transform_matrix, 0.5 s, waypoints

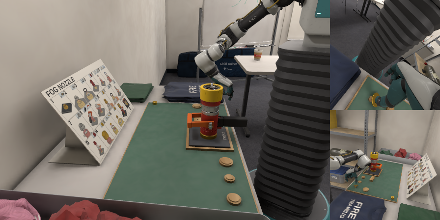R 224 -347 67, 0 1 -100, -52 86 0, 41, tips 15 7 124, 15 82 125, 6 43 74, -10 40 66, -21 39 59. Base. Camera 1241 59 490, -72 -55 -42, -60 80 -2
matrix: -0.856 -0.518 0.001 0.224 -0.518 0.856 0.006 -0.347 -0.003 0.005 -1.000 0.067; gripper: 0.041; thumb: 0.015 0.007 0.124; index: 0.015 0.082 0.125; middle: 0.006 0.043 0.074; ring: -0.010 0.040 0.066; little: -0.021 0.039 0.059
base: 0.000 0.000 0.000

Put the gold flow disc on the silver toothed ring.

matrix: -0.802 -0.597 -0.005 0.219 -0.597 0.802 0.000 -0.347 0.004 0.003 -1.000 0.055; gripper: 0.029; thumb: 0.015 0.014 0.124; index: 0.015 0.072 0.125; little: -0.021 0.040 0.060
